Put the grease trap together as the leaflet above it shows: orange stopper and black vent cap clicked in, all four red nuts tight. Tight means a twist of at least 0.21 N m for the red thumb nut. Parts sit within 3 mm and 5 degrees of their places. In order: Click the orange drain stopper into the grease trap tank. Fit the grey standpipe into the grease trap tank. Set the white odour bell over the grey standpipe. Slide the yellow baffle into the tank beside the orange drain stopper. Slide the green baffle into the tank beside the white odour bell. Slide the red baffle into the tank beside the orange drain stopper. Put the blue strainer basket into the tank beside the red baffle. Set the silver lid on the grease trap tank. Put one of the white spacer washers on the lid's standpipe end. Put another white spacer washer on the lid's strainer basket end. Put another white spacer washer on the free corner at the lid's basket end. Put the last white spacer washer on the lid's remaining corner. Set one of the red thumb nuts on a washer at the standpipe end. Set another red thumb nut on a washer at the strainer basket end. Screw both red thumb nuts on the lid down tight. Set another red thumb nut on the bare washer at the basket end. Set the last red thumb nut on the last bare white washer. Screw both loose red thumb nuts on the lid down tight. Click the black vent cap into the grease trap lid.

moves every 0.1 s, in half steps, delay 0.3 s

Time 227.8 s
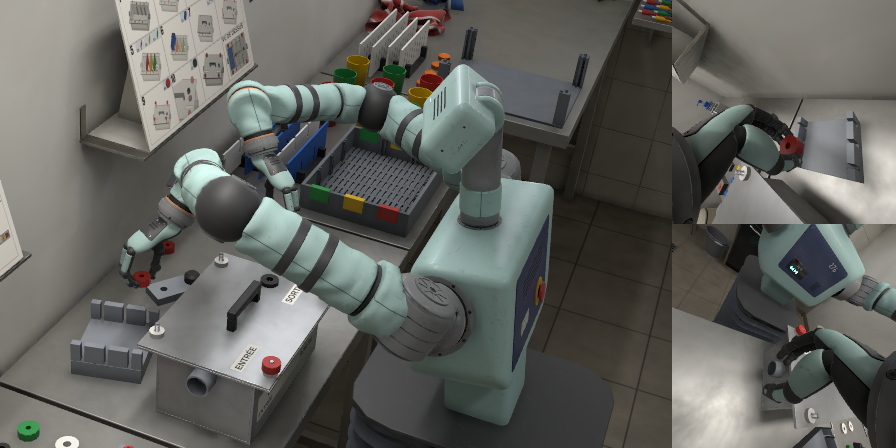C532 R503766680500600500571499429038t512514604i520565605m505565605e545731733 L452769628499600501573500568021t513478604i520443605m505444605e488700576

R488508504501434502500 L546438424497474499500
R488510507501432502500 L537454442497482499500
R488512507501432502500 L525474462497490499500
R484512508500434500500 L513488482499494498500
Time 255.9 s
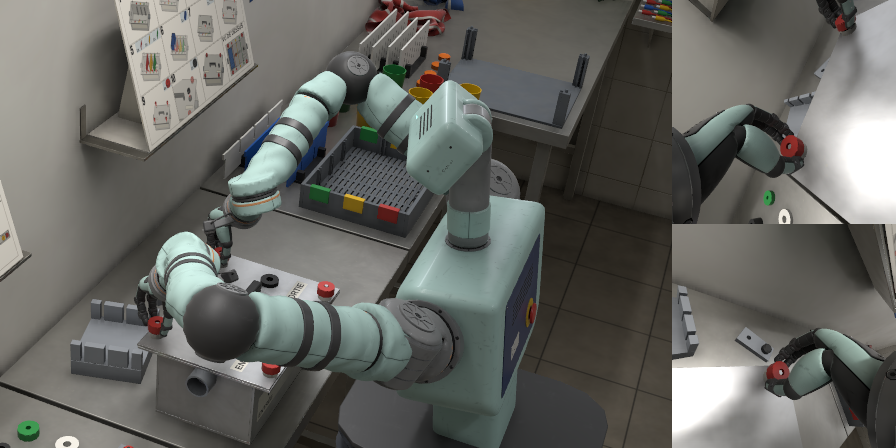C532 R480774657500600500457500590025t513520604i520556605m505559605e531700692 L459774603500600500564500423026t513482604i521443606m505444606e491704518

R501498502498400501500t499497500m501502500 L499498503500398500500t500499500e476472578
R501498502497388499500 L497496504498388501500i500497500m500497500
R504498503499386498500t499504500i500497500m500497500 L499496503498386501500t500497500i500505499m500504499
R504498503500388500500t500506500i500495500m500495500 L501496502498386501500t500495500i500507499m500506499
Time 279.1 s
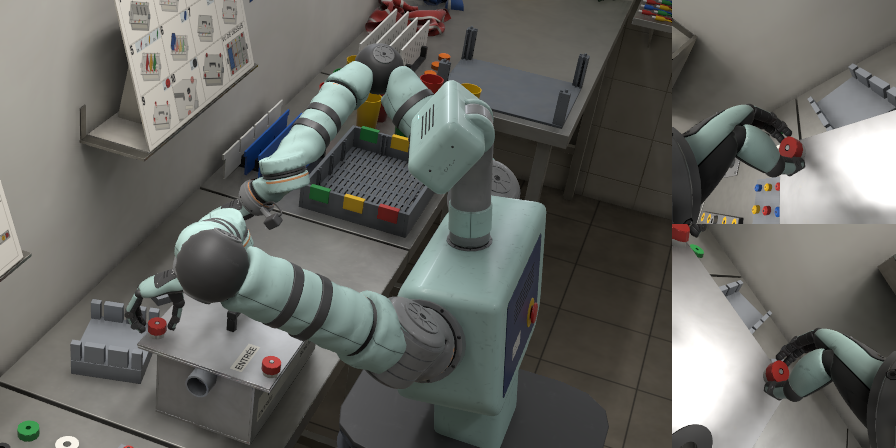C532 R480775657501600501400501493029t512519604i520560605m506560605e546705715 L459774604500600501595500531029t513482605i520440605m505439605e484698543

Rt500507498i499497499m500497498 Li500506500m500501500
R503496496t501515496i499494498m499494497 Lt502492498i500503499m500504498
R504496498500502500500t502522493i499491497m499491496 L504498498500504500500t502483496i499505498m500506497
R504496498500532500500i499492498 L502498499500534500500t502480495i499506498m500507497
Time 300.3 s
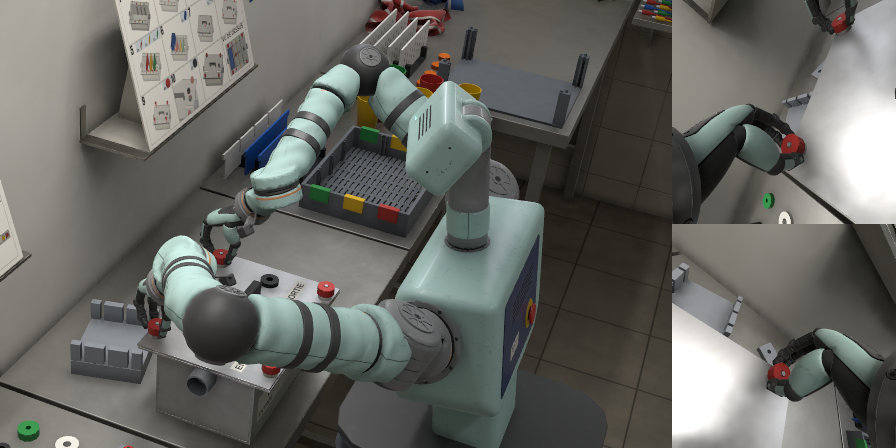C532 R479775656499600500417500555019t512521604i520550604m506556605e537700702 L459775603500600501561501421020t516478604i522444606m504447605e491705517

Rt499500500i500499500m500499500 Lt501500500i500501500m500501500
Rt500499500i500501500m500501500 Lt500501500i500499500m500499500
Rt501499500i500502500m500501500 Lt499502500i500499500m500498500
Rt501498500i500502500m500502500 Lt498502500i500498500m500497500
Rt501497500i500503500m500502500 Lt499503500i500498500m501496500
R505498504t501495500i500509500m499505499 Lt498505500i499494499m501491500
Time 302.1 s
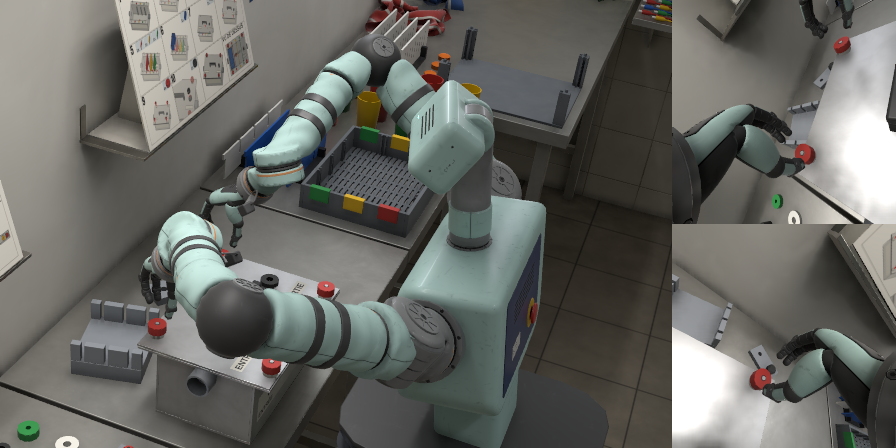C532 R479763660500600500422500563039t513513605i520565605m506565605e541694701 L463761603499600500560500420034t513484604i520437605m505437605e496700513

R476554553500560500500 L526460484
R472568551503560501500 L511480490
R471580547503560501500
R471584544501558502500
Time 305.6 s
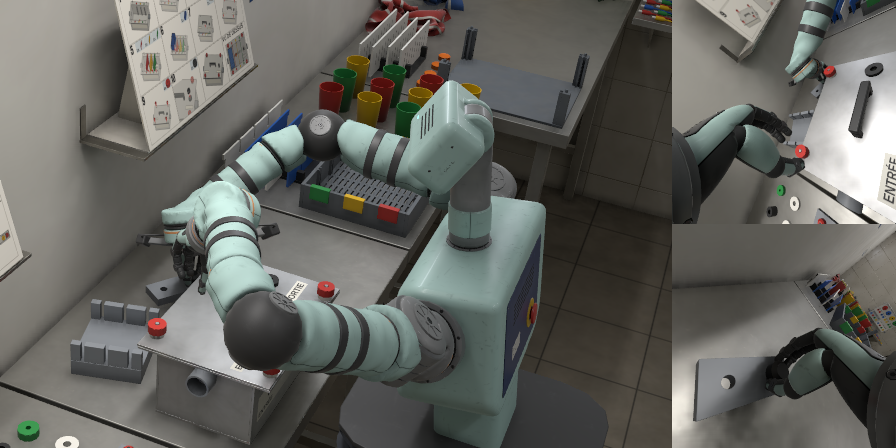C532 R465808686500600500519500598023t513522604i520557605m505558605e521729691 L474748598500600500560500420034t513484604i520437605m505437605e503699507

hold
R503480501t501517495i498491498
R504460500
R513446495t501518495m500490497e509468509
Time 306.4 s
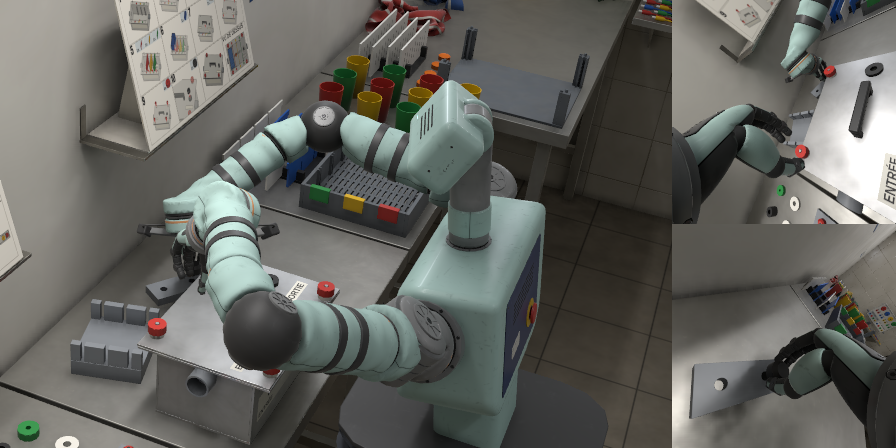C532 R466800686500600500519500598023t513522604i520557605m505559605e522723692 L474748598500600500560500420034t513484604i520437605m505437605e503699507

R550398458
R553408447m500488496
R557420436
R562450424
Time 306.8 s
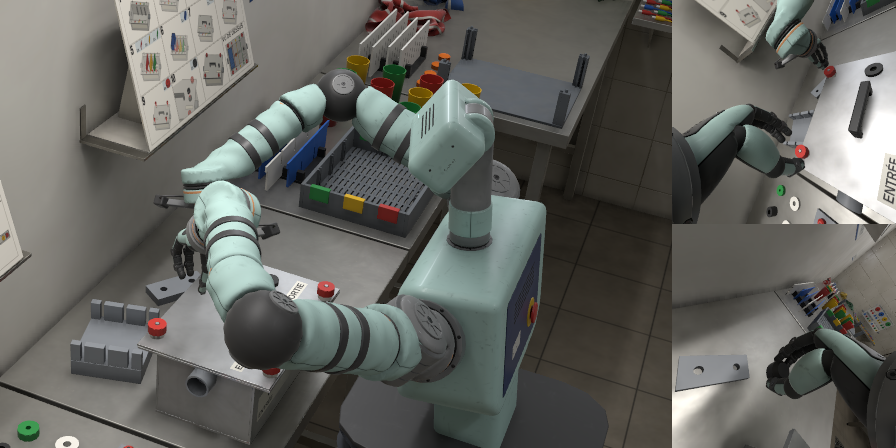C532 R476777678499600500519500598022t513522604i520556605m505558605e530703693 L474747598500600500560500420034t513484604i520437605m505437605e503698507

R565482414
R568504414e483508473
R565518423e480516474
R551518446e483516480
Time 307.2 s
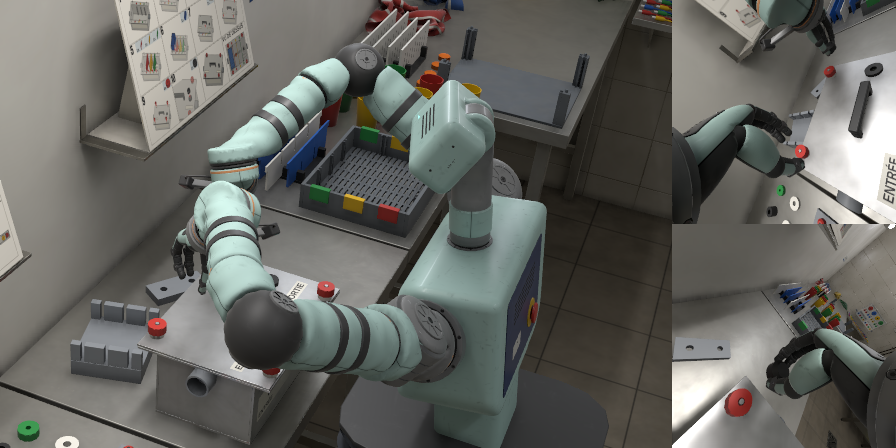C532 R488764662499600500519500598022t513522604i520556605m505558605e533694687 L474747598500600500560500420034t513484604i520437605m505437605e503698507

R535510468
R521504484
R512502493
hold
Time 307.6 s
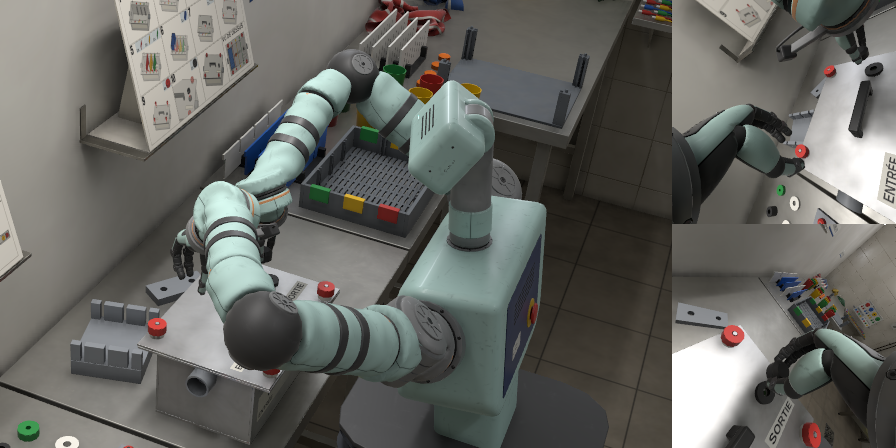C532 R500767648499600501519500598022t513522604i520556605m505558605e529697683 L474748598500600500560500420034t513484604i520437605m505437605e503699507

hold
hold
R504512500504500495500
R505524497509500491500
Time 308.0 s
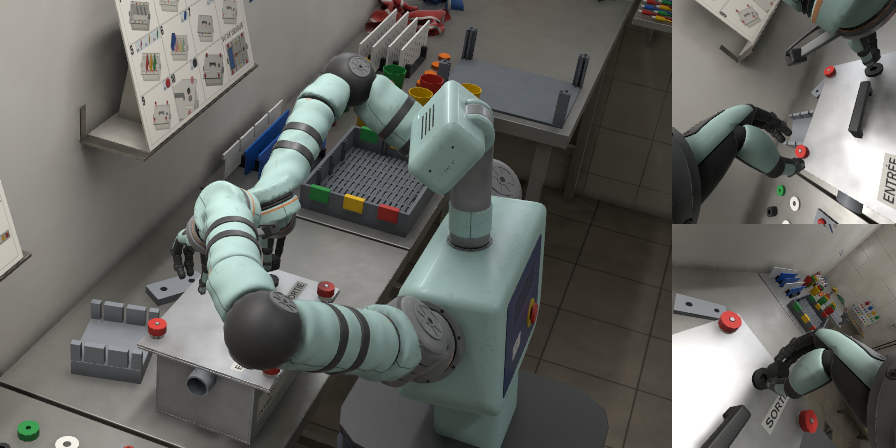C532 R502768646500600500519500598022t513522604i520556605m505558605e529697683 L474747598500600500560500420034t513484604i520437605m505437605e503699507

R504524498508500494500
R504518498
R504508500
R504504503
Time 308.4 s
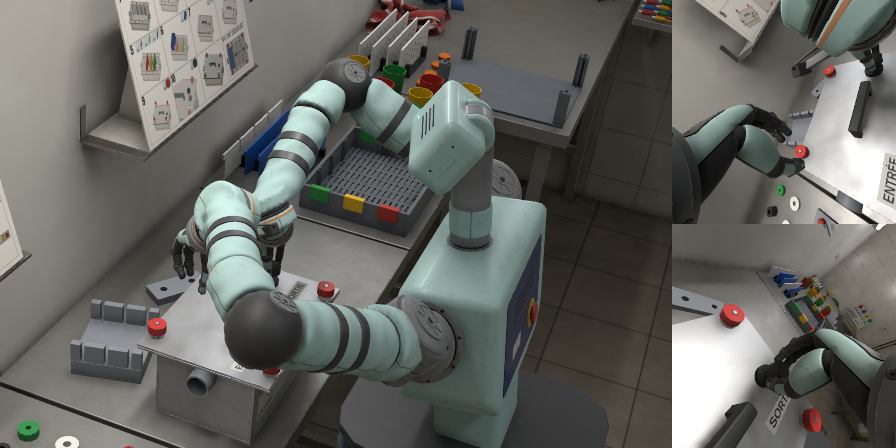C532 R502772646504600504519495598022t513522604i520556605m505558605e527699680 L474747598500600500560500420034t513484604i520437605m505437605e503699507

R504504503
hold
R503502501
R504494503
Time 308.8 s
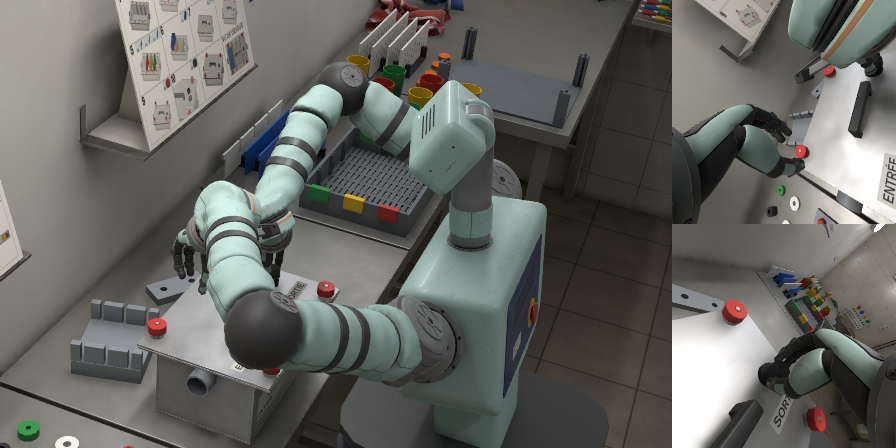C532 R502773646504600505519494598022t513523604i520556605m505558605e526700679 L474747598500600500560500420034t513484604i520437605m505437605e503698507

R504486503
R503482501
R504482500 L504496500
R503486501
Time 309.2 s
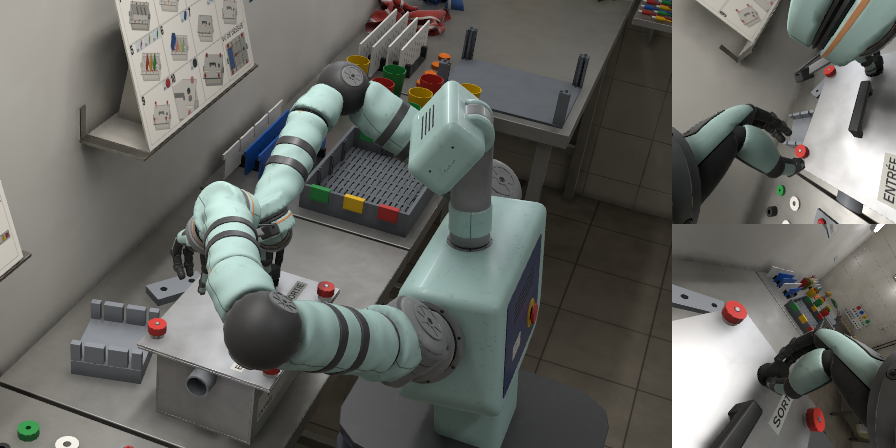C532 R502772646504600505519494598022t513523604i520556605m505558605e527699679 L474748598500600500560500420034t513484604i520437605m505437605e503699507

R503490501
hold
hold
hold
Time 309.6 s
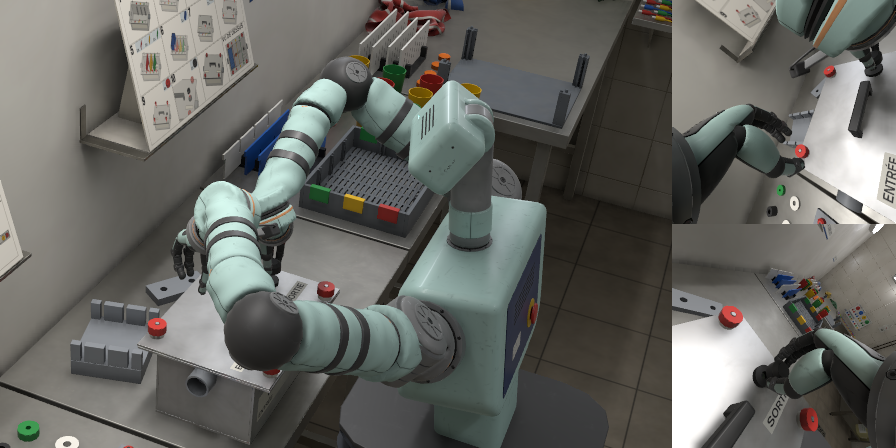C532 R502769645504600505519494598022t513523604i520556605m505558605e528697679 L474747598500600500560500420034t513484604i520437605m505437605e503699507

R502504504497500504500
R501512506495500507500
R501516506494500505500
R502514504
R503506501
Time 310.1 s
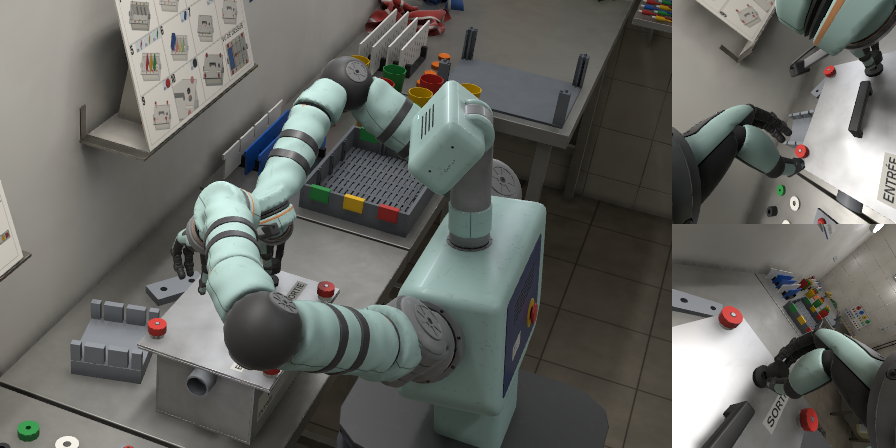C532 R502770646503600504519496598022t513523604i520556605m505558605e527698681 L474747598500600500560500420034t513484604i520437605m505437605e503699507

hold
hold
hold
R504510503
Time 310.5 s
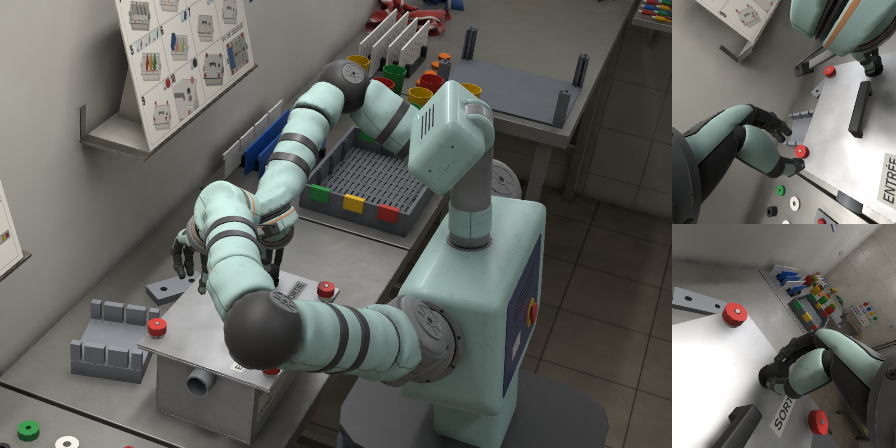C532 R502773646501600502519498598022t513523604i520556605m505558605e527700682 L474747598500600500560500420034t513484604i520437605m505437605e503699507

R504520503t501522492m500488495
R503522501
R503524501
R504524503t502523492m500489497
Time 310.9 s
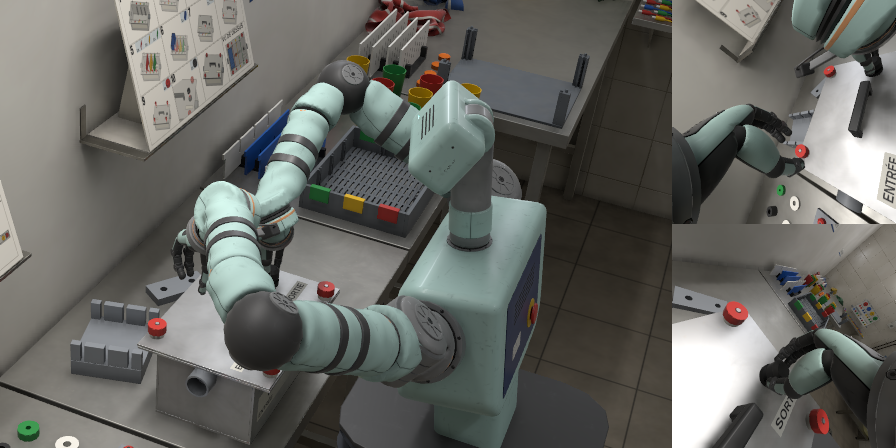C532 R502775646501600502519498598022t513523604i520556605m505558605e526702682 L474747598500600500560500420034t513484604i520437605m505437605e503699507

hold
hold
R501514502
R504506503
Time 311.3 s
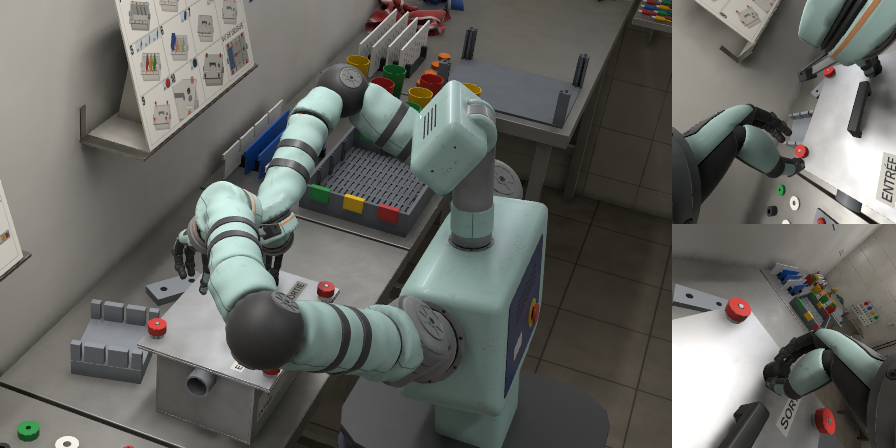C532 R502776646500600502519498598022t513523604i520556605m505558603e526702681 L474747598500600500560500420034t513484604i520437605m505437605e503698507

R504498503
R504492503
R504492503
hold
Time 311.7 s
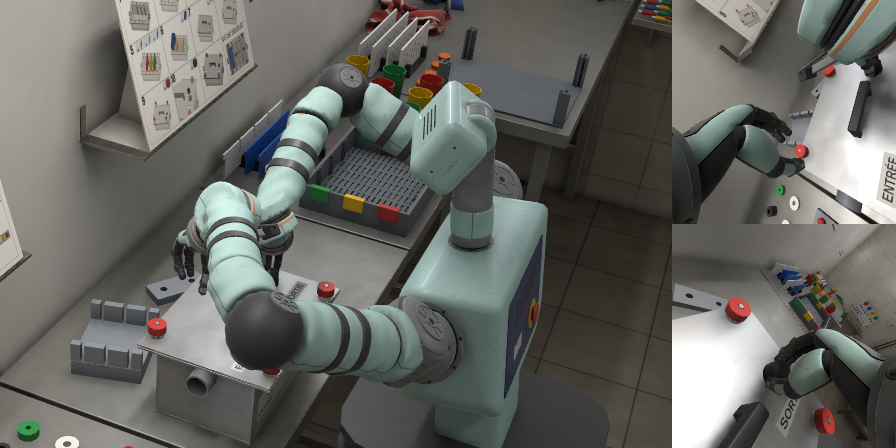C532 R502775646501600502519498598022t514523604i520556605m505558604e526702682 L474748598500600500560500420034t513484604i520437605m505437605e503699507

hold
hold
Rt501518494i499492498m499492497
Rt500506498i500497499m500497499
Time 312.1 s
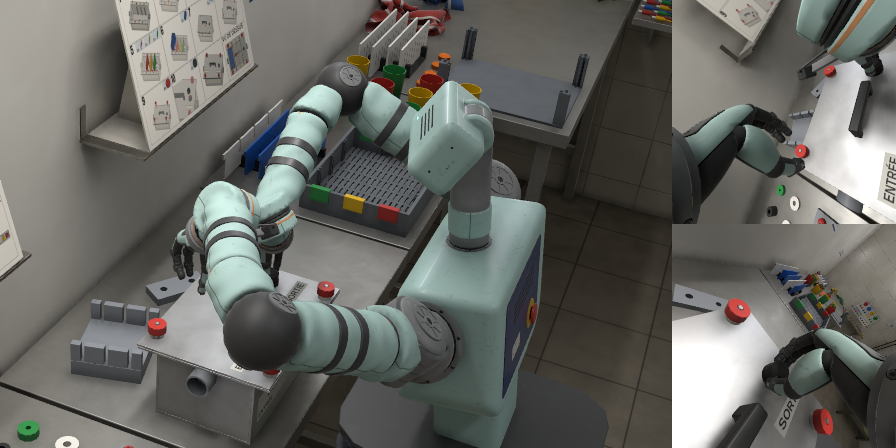C532 R502775646501600502519498598022t513522604i520556605m505558605e526701682 L474747598500600500560500420034t513484604i520437605m505437605e503699507

Rt500499500i500501500m500501500
Rt500499500
Rt500499500i500502500m500502500
Rt500499500i500503500m500503500
Rt500494500i500506500m500506500
R503498501t500494500m500504500
Rt500496500
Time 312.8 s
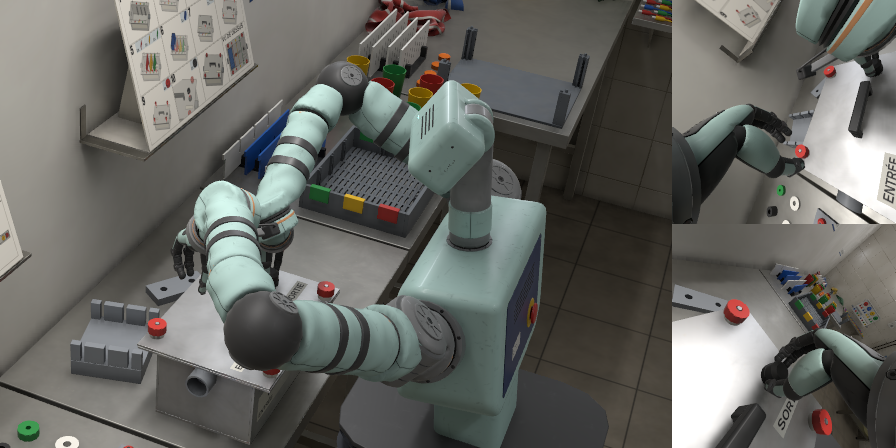C532 R502774646501600502519498598028t513519604i521559605m505560605e526701682 L474747598500600500560500420034t513484604i520437605m505437605e503699507

hold
R503494501
R503476501
R503452501t499498500i500503500m500502500
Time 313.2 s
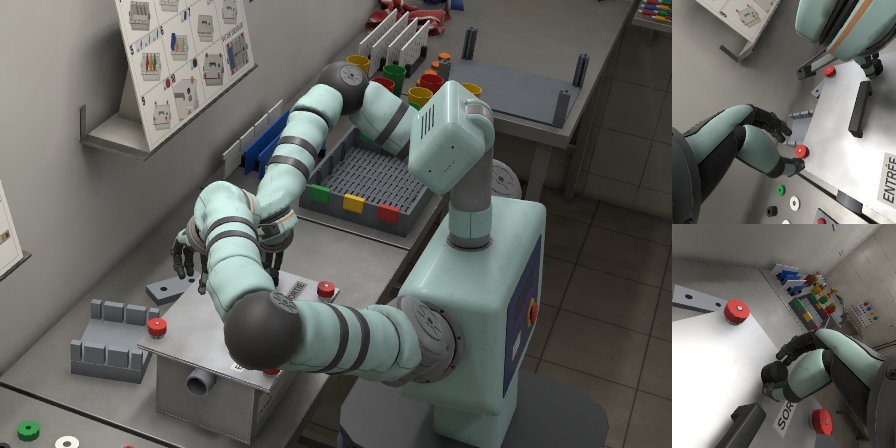C532 R502774646501600502519498598037t513514604i520564605m505564605e526701682 L474747598500600500560500420034t513484604i520437605m505437605e503699507

R503424501t499492500i500508500m500508500
R504402503t500488500i500512500m500512500
R504388503498500501500t500490500e546436494
R503386501e550440492
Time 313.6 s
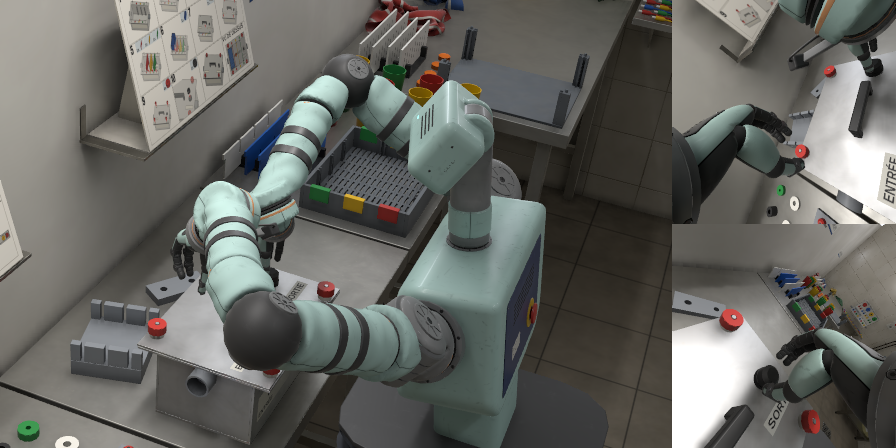C532 R502764646501600501519498598042t513512604i521567605m505567605e530694681 L474748598500600500560500420034t513484604i520437605m505437605e503699507

R503408501499500503500
R503438501
R503468501500500500500
R503490501
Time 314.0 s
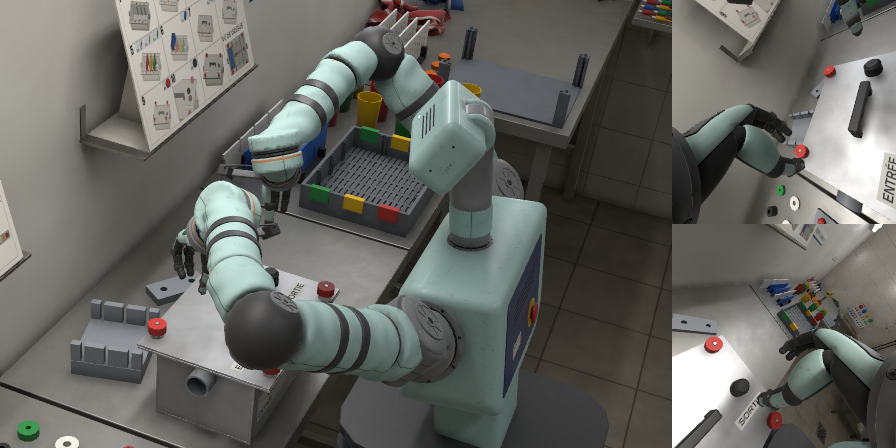C532 R502744646500600500519500598061t513503604i521576605m505576605e539683680 L474748598500600500560500420034t513484604i520437605m505437605e503698507

hold
hold
R504498503
hold
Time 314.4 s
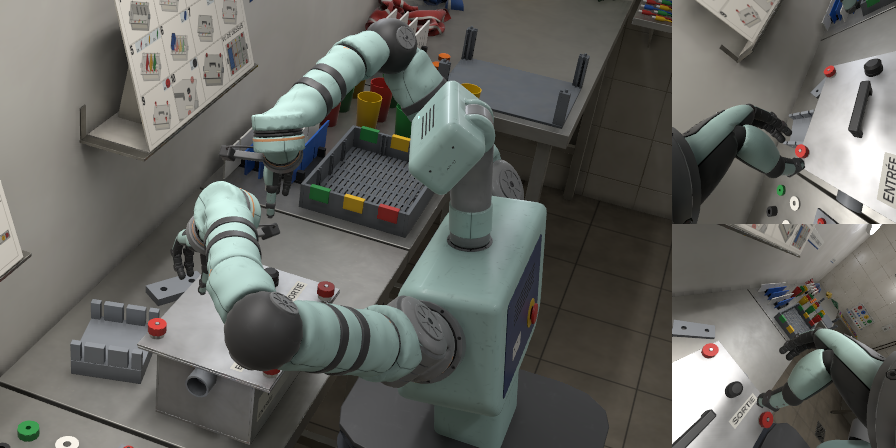C532 R502738646500600500519500598061t513502604i521576605m505576605e543678678 L474748598500600500560500420034t513484604i520437605m505437605e503699507

R504498503
hold
hold
hold
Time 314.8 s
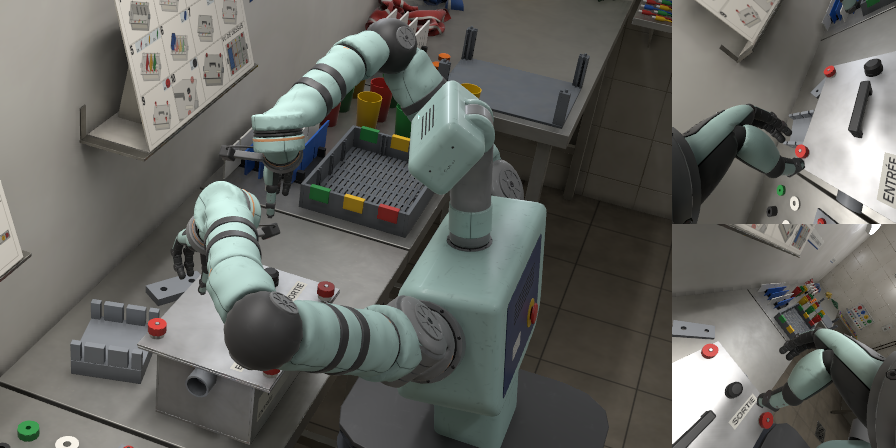C532 R502738646500600500519500598061t513502604i521576605m505576605e543678678 L474747598500600500560500420034t513484604i520437605m505437605e503699507

hold
hold
hold
hold
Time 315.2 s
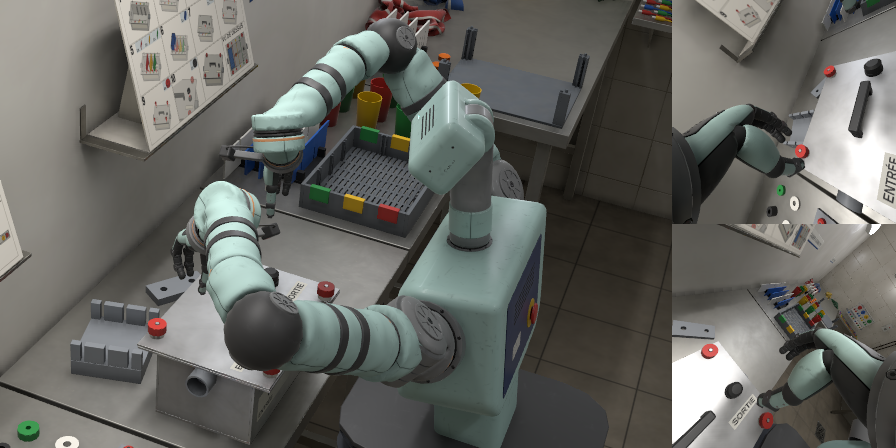C532 R502738646500600500519500598061t513502604i521576605m505576605e543678678 L474747598500600500560500420034t513484604i520437605m505437605e503699507

done
